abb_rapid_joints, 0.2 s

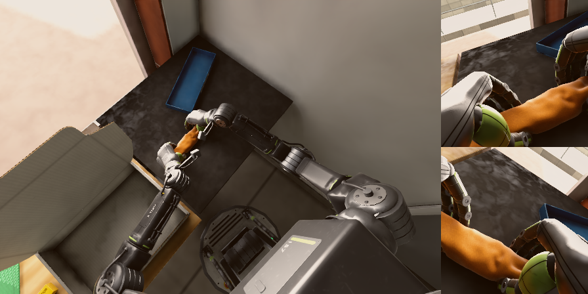R joints 29 17 -23 84 31 -66 11, 568 -133 19, -4 19 -98, 97 24 1, 34, tips 16 16 125, 22 65 125, 4 65 127, -13 66 122, -28 58 109. L joints 52 20 -82 89 9 -55 101, 545 -29 22, 18 -40 -90, -98 -14 -13, 35, tips 16 -14 125, 21 -65 126, 4 -64 126, -12 -63 122, -28 -61 109. Torso joints 452. Base. Camera 257 48 835, 22 -26 -94, -66 -75 5
T_ROB_R: MoveAbsJ [28.8,17.1,-23.4,84.1,31.1,-65.9,10.7], vmax, fine, tool0;
T_ROB_R: g_MoveTo 34.4;
T_ROB_R: Set_thumb [15.6,16.0,125.0];
T_ROB_R: Set_index [21.6,65.3,125.5];
T_ROB_R: Set_middle [4.2,65.4,127.0];
T_ROB_R: Set_ring [-12.7,65.5,121.9];
T_ROB_R: Set_little [-27.8,58.1,109.2];
T_ROB_L: MoveAbsJ [52.1,20.4,-82.5,88.7,8.5,-55.4,101.2], vmax, fine, tool0;
T_ROB_L: g_MoveTo 35.5;
T_ROB_L: Set_thumb [16.1,-14.3,124.8];
T_ROB_L: Set_index [20.6,-65.5,126.2];
T_ROB_L: Set_middle [4.5,-64.0,126.2];
T_ROB_L: Set_ring [-12.3,-62.5,121.7];
T_ROB_L: Set_little [-27.6,-61.2,109.2];
Set_torso [451.8];
Set_base [0.0,0.0,0.0];

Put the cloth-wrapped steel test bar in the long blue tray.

T_ROB_R: MoveAbsJ [29.6,17.5,-23.0,87.0,31.2,-69.1,12.2], vmax, fine, tool0;
T_ROB_R: g_MoveTo 19.7;
T_ROB_R: Set_thumb [18.3,56.2,112.9];
T_ROB_R: Set_index [20.5,47.6,119.4];
T_ROB_R: Set_middle [4.8,49.7,121.4];
T_ROB_R: Set_ring [-12.2,61.0,120.8];
T_ROB_R: Set_little [-27.8,57.5,109.2];
T_ROB_L: MoveAbsJ [54.2,21.1,-82.5,91.5,10.3,-57.9,101.2], vmax, fine, tool0;
T_ROB_L: g_MoveTo 20.3;
T_ROB_L: Set_thumb [18.1,-55.4,112.8];
T_ROB_L: Set_index [20.0,-44.8,119.0];
T_ROB_L: Set_middle [4.8,-51.2,121.1];
T_ROB_L: Set_ring [-12.1,-59.0,121.0];
T_ROB_L: Set_little [-27.8,-60.2,108.9];
Set_base [-0.1,0.0,0.0];
